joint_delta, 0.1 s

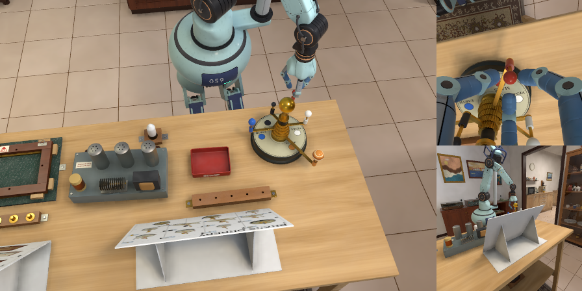R joints -34 9 128 -8 37 0, 285 198 142, 0 0 -100, 76 64 0, 26, tips 0 -21 146, 18 10 146, -19 11 147. Torso joints 257. Base. Camera 1021 -271 1128, -51 14 -85, 26 96 0

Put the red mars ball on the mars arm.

R498472490506538494515t500489500i510506501m491505500
